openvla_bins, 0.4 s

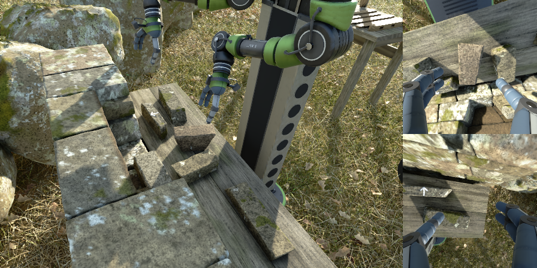R -232 -335 1073, -36 72 60, -63 -66 42, 94, tips 0 -56 145, 12 55 147, -12 54 147. L 19 -86 944, -33 77 54, 16 61 -78, 95, tips 0 57 145, 12 -56 147, -12 -55 147. Base. Camera 1389, 5 -76 -65

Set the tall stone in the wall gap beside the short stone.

128 128 128 128 128 128 190 128 128 128 128 128 128 128 128 128 101 165 152 128 128 128 193 128 128 128 128 128 128 128 128 128 128 128 128
